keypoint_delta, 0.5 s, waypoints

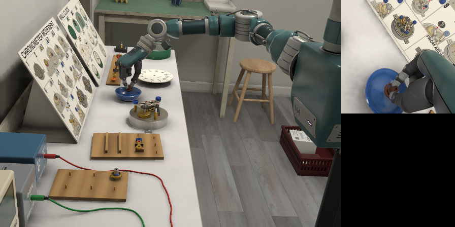R -109 571 1426, -4 100 -3, -86 -5 -50, 0, tips 13 35 124, 17 56 126, 7 45 63, -10 43 56, -22 42 50. Camera 623, 3 43 90, 100 -8 0

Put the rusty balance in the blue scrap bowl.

R500520498496500497504501502t500499500i500501500m500500500r500500500l501499501
